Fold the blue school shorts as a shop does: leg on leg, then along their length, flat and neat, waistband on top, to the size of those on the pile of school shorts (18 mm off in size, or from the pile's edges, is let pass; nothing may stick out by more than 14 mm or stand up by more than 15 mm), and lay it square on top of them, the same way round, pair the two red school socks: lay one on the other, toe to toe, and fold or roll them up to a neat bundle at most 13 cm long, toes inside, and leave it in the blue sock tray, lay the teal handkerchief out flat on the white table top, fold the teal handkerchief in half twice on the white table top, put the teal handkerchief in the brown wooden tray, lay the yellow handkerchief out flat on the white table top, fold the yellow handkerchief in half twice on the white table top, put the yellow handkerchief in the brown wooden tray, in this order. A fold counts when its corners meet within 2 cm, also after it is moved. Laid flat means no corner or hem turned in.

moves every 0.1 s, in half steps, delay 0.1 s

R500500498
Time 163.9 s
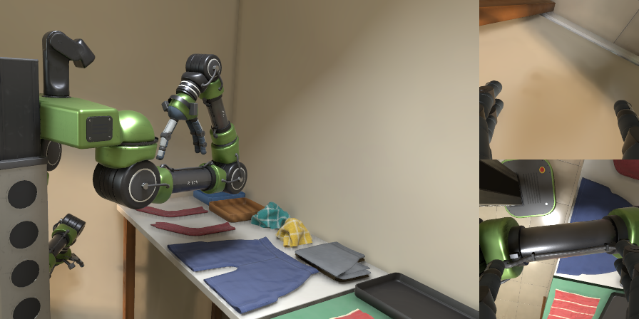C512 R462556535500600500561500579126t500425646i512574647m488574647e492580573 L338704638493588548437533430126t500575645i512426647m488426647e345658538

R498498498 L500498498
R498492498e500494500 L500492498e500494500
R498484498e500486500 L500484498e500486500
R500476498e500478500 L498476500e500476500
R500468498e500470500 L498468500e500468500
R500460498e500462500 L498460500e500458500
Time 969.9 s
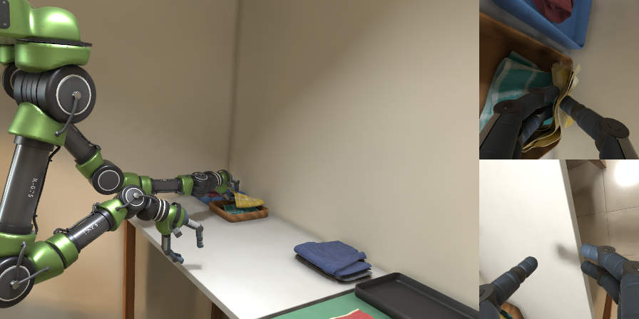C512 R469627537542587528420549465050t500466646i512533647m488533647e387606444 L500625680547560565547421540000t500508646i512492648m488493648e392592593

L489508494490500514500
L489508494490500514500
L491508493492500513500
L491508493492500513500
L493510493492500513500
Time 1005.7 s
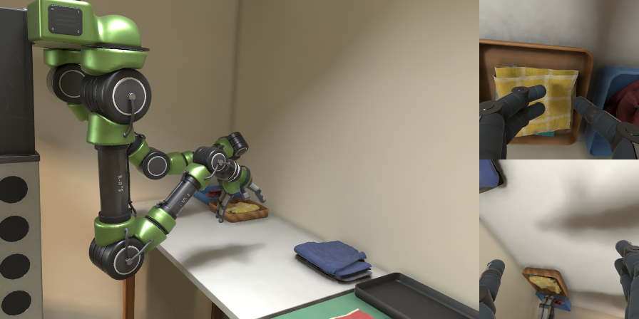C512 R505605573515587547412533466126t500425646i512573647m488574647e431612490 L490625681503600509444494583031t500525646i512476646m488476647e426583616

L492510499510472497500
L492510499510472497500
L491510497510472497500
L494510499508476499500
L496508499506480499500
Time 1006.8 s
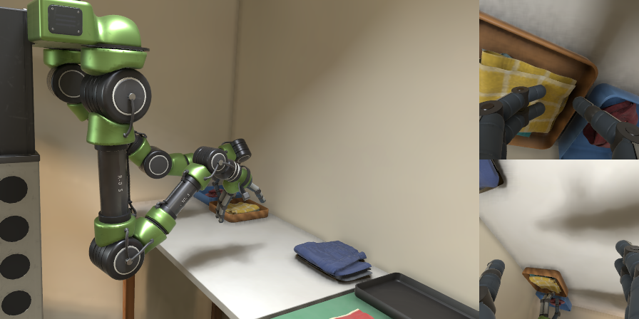C512 R505605573515587547412533466126t500425646i512573647m488574647e431612490 L488629682501598519422489562031t500525646i512476646m488476647e427582616

L500504498494490489500
L500506500492488487500
L500508500491486483500
L500508500491486483500
L500508500491486483500
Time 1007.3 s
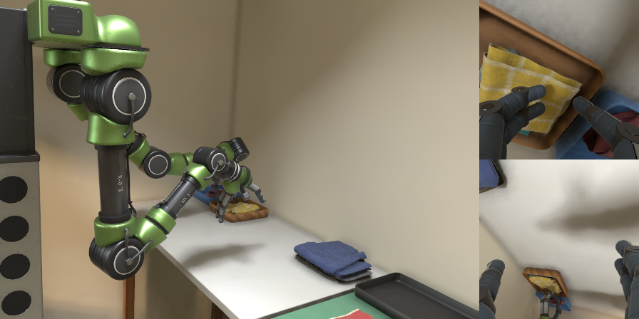C512 R505605573515587547412533466126t500425646i512573647m488574647e431612490 L489630682509599514417499555031t500525646i512476646m488476647e426583617

L500508500491486483500
L500508500492488485500
L500506498494490489500
L500510498
L499514496
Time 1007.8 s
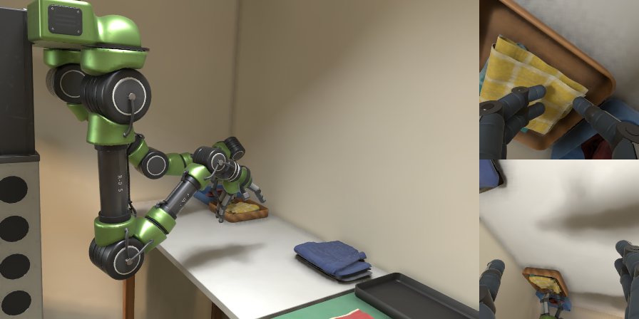C512 R505605573515587547412533466126t500425646i512573647m488574647e431612490 L489632682518598510413511547031t500525646i512476646m488476647e424584619

L500516498
L500516498
L500514498
L500512498
L498510498
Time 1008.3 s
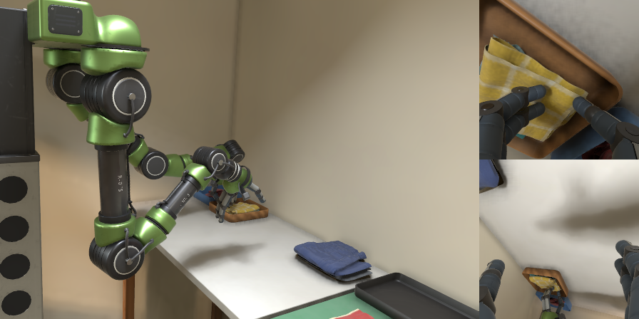C512 R505605573515587547412533466126t500425646i512573647m488574647e431612490 L490636682518598510412512547031t500525646i512476646m488476647e424584619

L498506498
hold
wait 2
Lt500496500i500504500m500504500
Lt500495500m500505500
Lt500495500i500504500m500505500
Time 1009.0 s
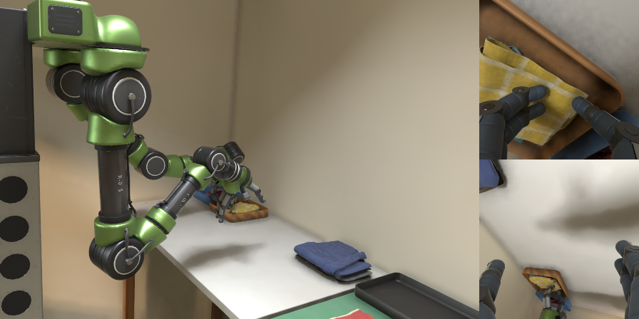C512 R505605573515587547412533466126t500425646i512573647m488574647e431612490 L490637681518598510412512547028t500523646i512478646m488478647e423584619

Lt500495500i500504500m500505500
Lt500495500i500504500m500505500
Lt500495500i500504500m500505500
L500500498t500495500i500504500m500505500
Lt500495500i500504500m500505500
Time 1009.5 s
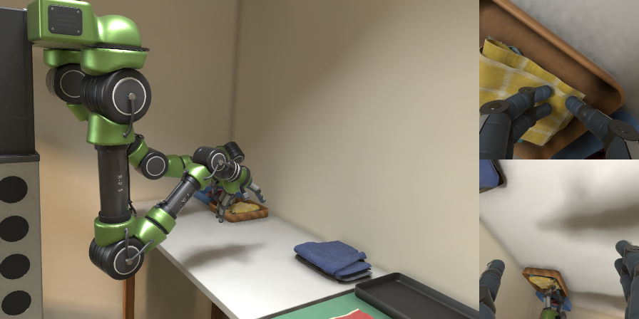C512 R505605573515587547412533466126t500425646i512573647m488574647e431612490 L490637681518598510412512547014t500515646i512484646m488486647e423584619

Li500505500
L498498498t500499500i500502500m500501500
Lt500491496i500506498m500507497
Lt500484492i500511495m500513495
Li500510496m500511495
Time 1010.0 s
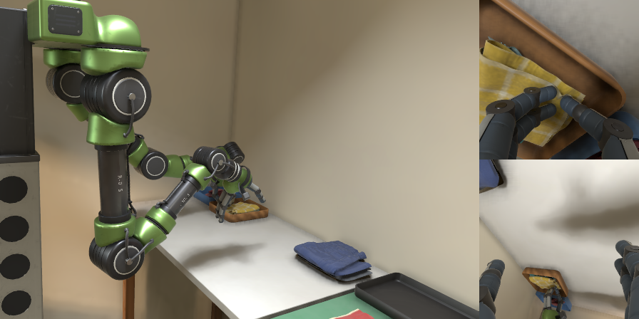C512 R505605573515587547412533466126t500425646i512573647m488574647e431612490 L490638681518598510412512547000t500507644i512490645m488492645e424584619

Lt500494497i500505498m500505498
Lt500498500i500502500m500502500
Lt500500501i500501500m500500501
Lt500501501i500500501
Lt500501501i500499500m500500501
Lt500502501m500499500
Lt500502501i500499500m500499500
Lt500502501i500498501
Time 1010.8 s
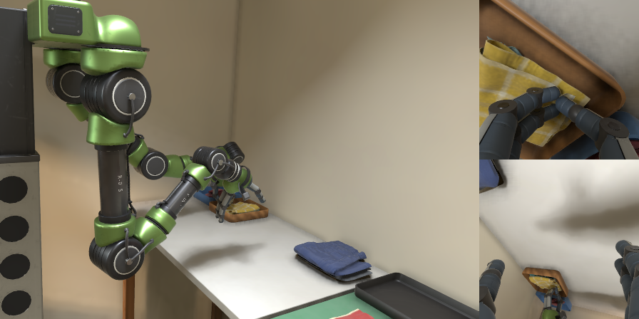C512 R505605573515587547412533466126t500425646i512573647m488574647e431612490 L490638681518598510412512547000t500505644i512492645m488494646e423584618

Lt500502501
Lt500502501m500499501
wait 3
Lt500503501i500498501m500498500
L500494498t500509501i500493501m500492500
L500488498t500515501i500488501m500486500
L498484498t500514500i500488500m500486500
L498482498
L498480498
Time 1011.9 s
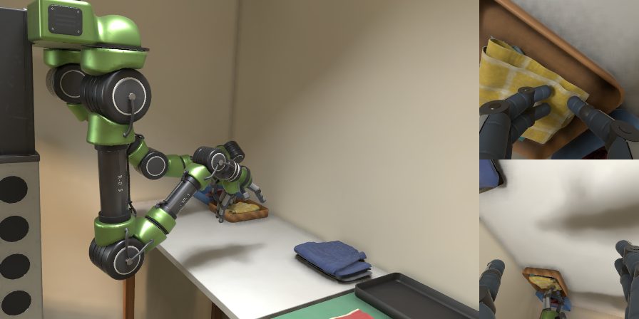C512 R505605573515587547412533466126t500425646i512573647m488574647e431612490 L490636681519598510412512547023t500521646i512480647m488481646e424584619

L498478500
L500478500
L498480500
L498480498
L498482498
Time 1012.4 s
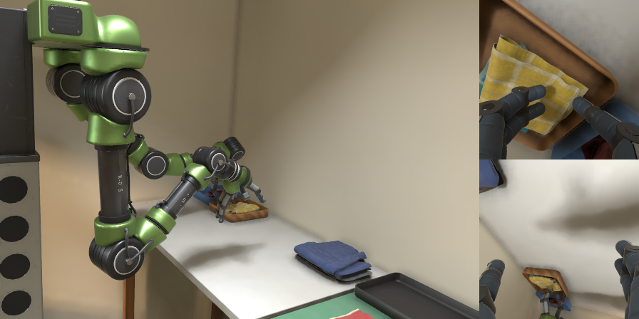C512 R505605573515587547412533466126t500425646i512573647m488574647e431612490 L490632681519598510412512547031t500524645i512476647m488477646e424584619

L498486498
L500490498
hold
hold
hold
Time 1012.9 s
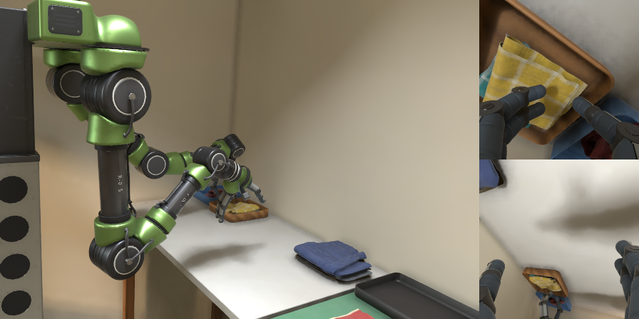C512 R505605573515587547412533466126t500425646i512573647m488574647e431612490 L490630681518598510412512547031t500524645i512476647m488477646e424583619

L497494496t500505500i500496500m500496500
L497488496504502499500t500513500i500487500m500487500
L499478492506504499500t500520500i500480500m500480500
L498472490508504499500t500524500i500475500m500475500
L498468488510504498500t500526500i500473500m500473500
L496466488510504498500t500523500i500473499m500473499
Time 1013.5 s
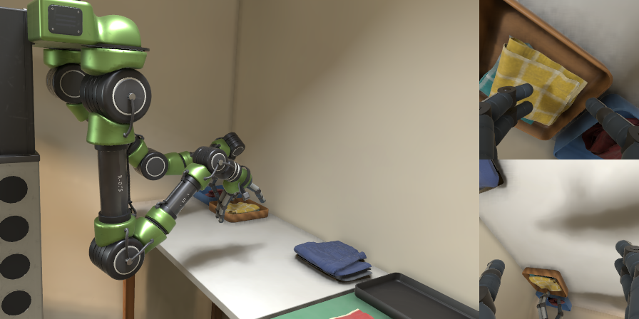C512 R505605573515587547412533466126t500425646i512573647m488574647e431612490 L490627681519597512413511549070t500544646i512457647m488458647e423585618

L494468487510506498500t500523500i500479500m500479500
L492468487508506501500i500486499m500486499
L492468487508506501500
L492468487508506499500m500498500
L492470487510508498500
